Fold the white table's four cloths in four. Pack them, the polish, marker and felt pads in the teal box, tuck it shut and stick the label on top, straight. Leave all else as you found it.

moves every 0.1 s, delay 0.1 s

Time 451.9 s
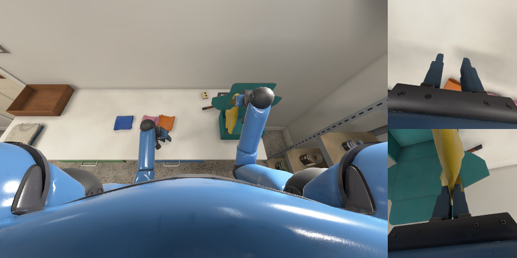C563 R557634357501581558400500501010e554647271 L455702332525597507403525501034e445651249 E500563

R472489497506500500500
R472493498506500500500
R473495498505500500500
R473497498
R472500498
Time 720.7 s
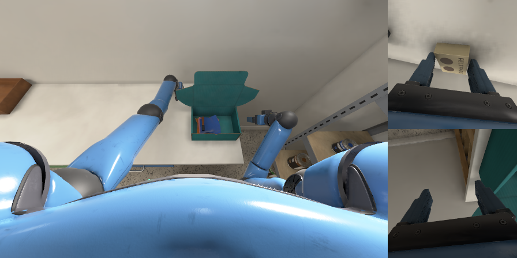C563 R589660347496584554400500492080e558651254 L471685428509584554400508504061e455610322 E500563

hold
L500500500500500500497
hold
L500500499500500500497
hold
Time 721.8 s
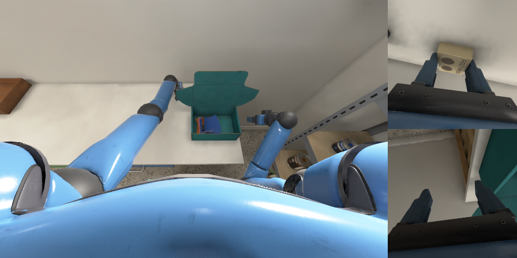C563 R589660347496584554400500492080e558651255 L472685429509584554400508504051e456610322 E500563

L498488495
L497486492
L496486490
L494486488500501500500
L492487485499502500500
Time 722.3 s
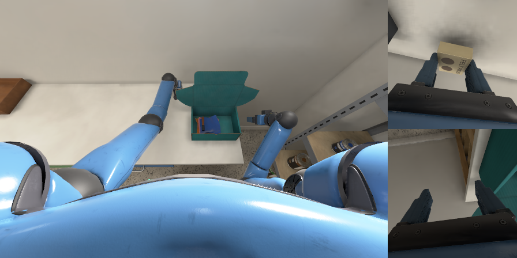C563 R589660347496584554400500492080e558651255 L470678425509584554400508504051e454619315 E500563

L490488481499502501500
L487488477500502501500
L485487474500502500500
L485487472500502500500
L486488470499502501500
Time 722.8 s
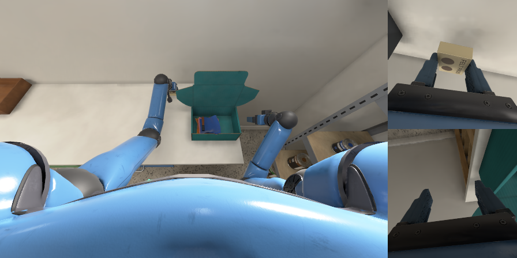C563 R589660347496584554400500492080e558651255 L463671413511584553401508508051e450631304 E500563

L487489470499502501500
L490489470
L494489470499502500500
L497488470499502501500
L499488469500501502500
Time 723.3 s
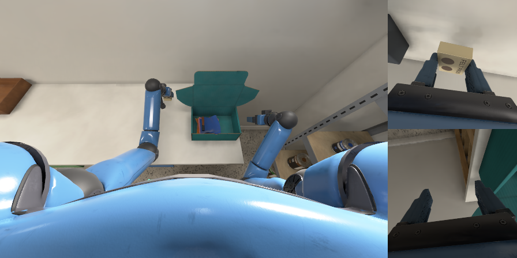C563 R589660347496584554400500492080e558651255 L458665396511585552401506511051e447640291 E500563

L500489468500501502500
L500489467
L500489466499501502500
L500489466
L500490467500501502500
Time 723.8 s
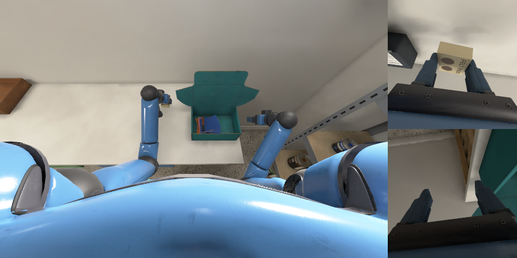C563 R589660347496584554400500492080e558651255 L457658377509585551401503513051e447646278 E500563

L500491469500501502500
L500492473499501502500
L501493477
L505494480
L510494482499499500500
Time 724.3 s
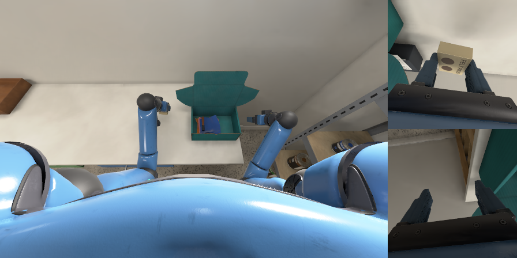C563 R589660347496584554400500492080e558651255 L457654362508586551401500514051e447649267 E500563

L518494483499498499500
L523495484500498499500
L516497490500499499500
hold
L500500500
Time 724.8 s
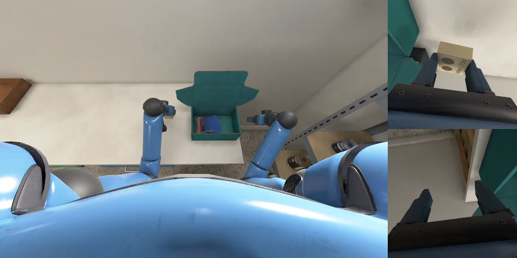C563 R589660347496584554400500492080e558651255 L465651354507586551401501512051e448650263 E500563

hold
hold
hold
L516498493500499499500
L532496488
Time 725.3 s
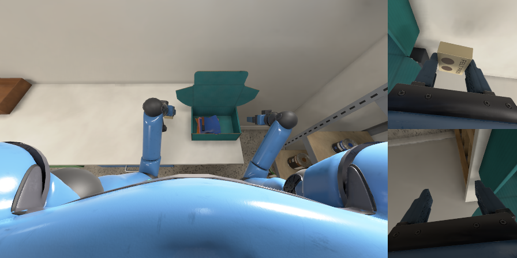C563 R589660347496584554400500492080e558651255 L466651354508586551401502512051e448650262 E500563

L539496487499498499500
L540496489499498499500
L538498493499498499500
L536499496500498498500
L535500498499499498500
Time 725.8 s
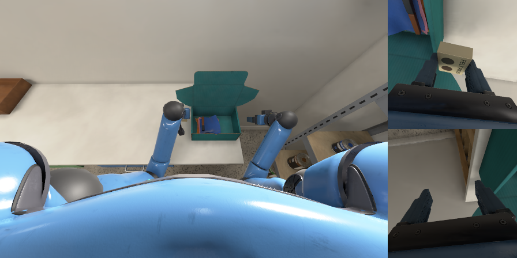C563 R589660347496584554400500492080e558651255 L487650348507586550400504508051e453649263 E500563

L535501500499499498500
L536503501499498498500
L538504501
L538504502499499499500
L537506502499498498500
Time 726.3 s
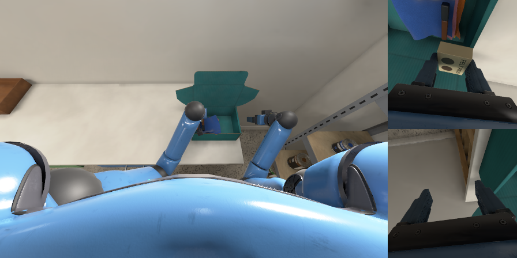C563 R589660347496584554400500492080e558651255 L507651348508587549400506505051e461647268 E500563

L534507503499498498500
L530507503499499498500
L524508502499499498500
L518510502499499498500
L512514502
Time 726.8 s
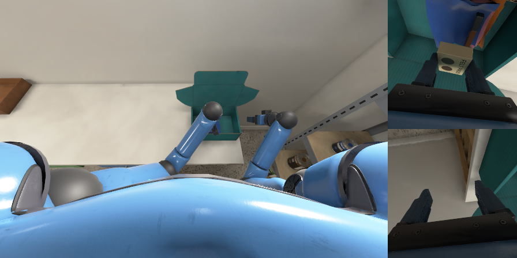C563 R589660347496584554400500492080e558651255 L524656349509588547400510501051e470644272 E500563

L509519502
L506525502500500500500
L505528503
L504527502
L503524501
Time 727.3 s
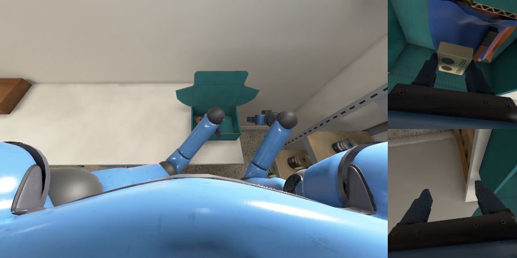C563 R589660347496584554400500492080e558651255 L528668351509588547400510501051e470644271 E500563

L501519500
L500514499
L499511499
L500509500
hold
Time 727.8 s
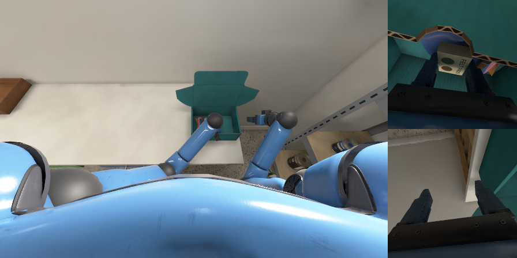C563 R589660347496584554400500492080e558651255 L529678351509588547401510501050e468645269 E500563

L500501500500500500497
L500500500500500500508
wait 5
L500501500
L500503500
hold
hold
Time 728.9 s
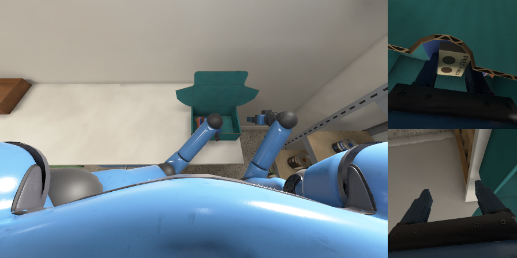C563 R589660347496584554400500492080e558651255 L529679351509588547401510501050e468645269 E500563

hold
L500500500500500500513
hold
hold
hold
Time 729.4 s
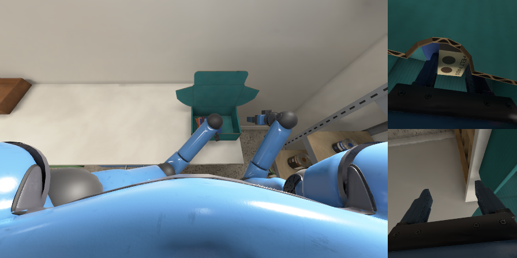C563 R589660347496584554400500492080e558651255 L529679351509588547401510501052e468645269 E500563

L500499500
L499494499
L499489497
L500484496
L499480496
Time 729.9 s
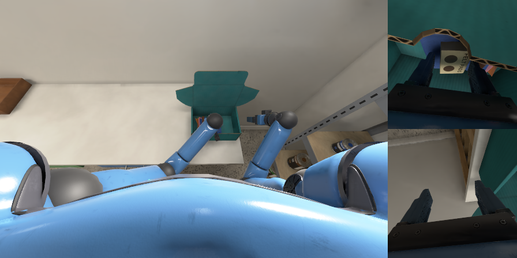C563 R589660347496584554400500492080e558651255 L528677351509588547401510501063e468645269 E500563

L497479497499500501500
L495480497498500503497
L491479497499500503500
L488478497499500503500
L484478497498500503497
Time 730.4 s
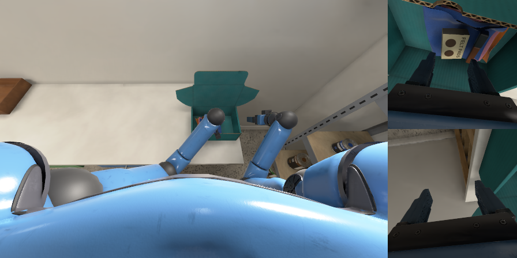C563 R589660347496584554400500492080e558651255 L526665349507589546400507501060e469644270 E500563

L484479497498500503500
L490487498
hold
hold
hold
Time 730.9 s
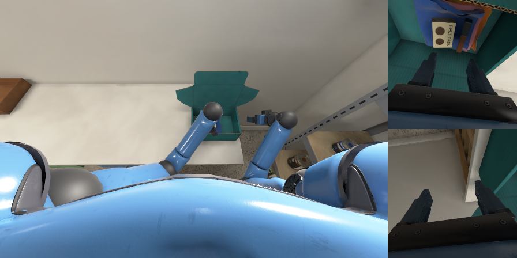C563 R589660347496584554400500492080e558651255 L520657347504590544400504501057e470644272 E500563

L485496500500500501497
L471492500499500502496
L468494500498500502500
L471497501
L476498501499500502500
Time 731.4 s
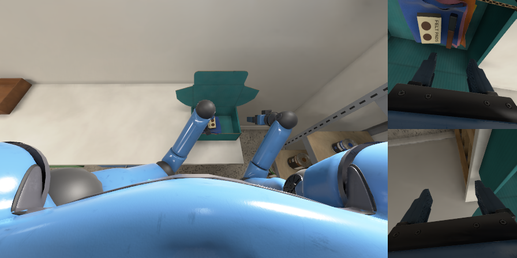C563 R589660347496584554400500492080e558651255 L511655348502591542400502501056e466645271 E500563

L480500501498500502497
L484503502
L486507503500499501497
L490512503
L493515503500500500497
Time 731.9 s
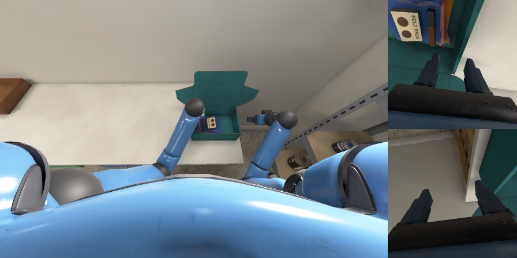C563 R589660347496584554400500492080e558651255 L500656349500591541400500501047e461646270 E500563

L496514503
L499512502500500500497
L500512502
L500513501500500500497
L500512501
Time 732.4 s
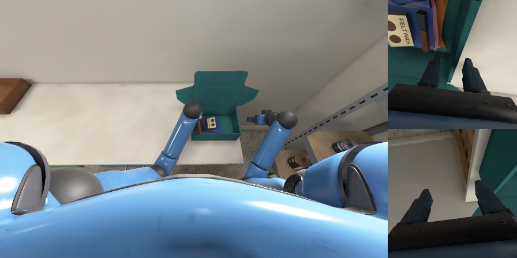C563 R589660347496584554400500492080e558651255 L498664350500591540400499501041e459647268 E500563

L500511501500500500497
L500507500
hold
hold
hold
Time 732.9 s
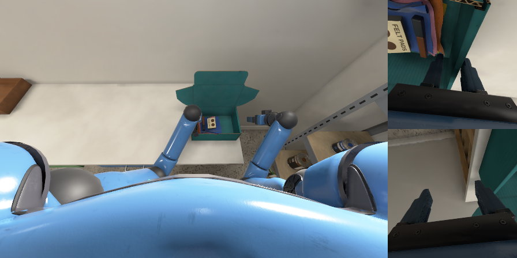C563 R589660347496584554400500492080e558651255 L498669351500591540400499501035e458648266 E500563

L500500500500500500497
hold
L499499500500500500497
hold
L500500500500500500497
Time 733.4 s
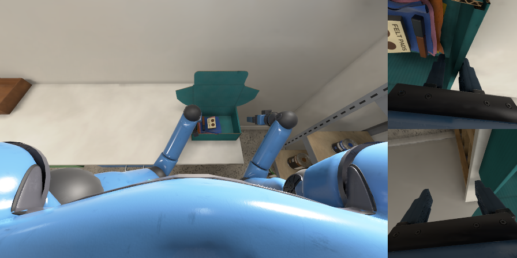C563 R589660347496584554400500492080e558651255 L498669351500591540400499501029e458648266 E500563

hold
L500500500500500500497
hold
L500499500500500500497
hold
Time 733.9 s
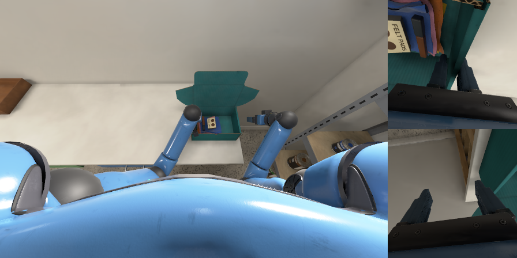C563 R589660347496584554400500492080e558651255 L498669351500592540400499501020e458648266 E500563

L500500500500500500497
hold
L500500500500500500497
hold
L500500500500500500497
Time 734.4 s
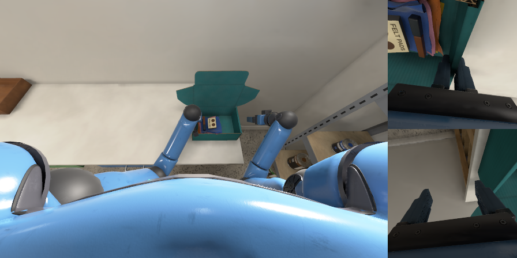C563 R589660347496584554400500492080e558651255 L498669351500592540400499501014e458648266 E500563

hold
hold
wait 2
R500500500500499500500 L492500500
L482500500
L477500499
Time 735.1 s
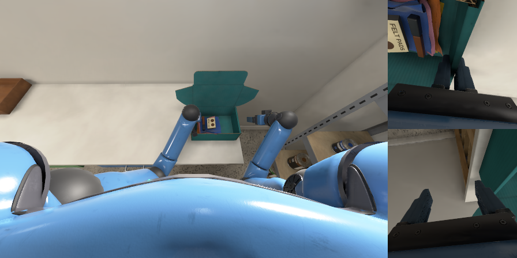C563 R589660347495584554400500491080e558651255 L495669351500592540400499501014e457648266 E500563

R499499501 L476499499
R499499502 L475499500
R499500502500499500500 L475499500
R499500502 L474499500
L473500500
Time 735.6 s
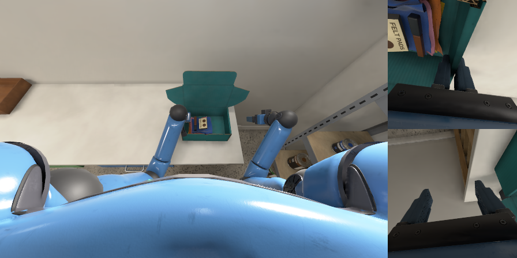C563 R589660348495584554400500490080e558650255 L482669351500592540400500501014e452649262 E500563

R499499502 L473499500
R499500503500499500500 L472499499
R498500505 L469499499
R496500508500498500500 L467499500
R494500512500497500500 L465500500
